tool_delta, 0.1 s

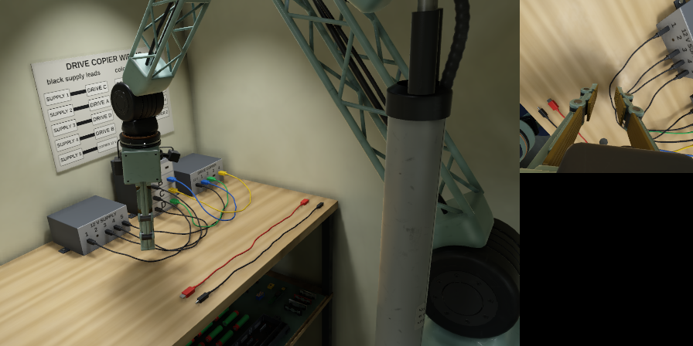R -305 525 942, -8 100 0, -24 -2 97, 40. Base. Camera 613, -2 37 93, 100 5 0

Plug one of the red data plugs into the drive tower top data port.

R468445496505499469500 B500500500
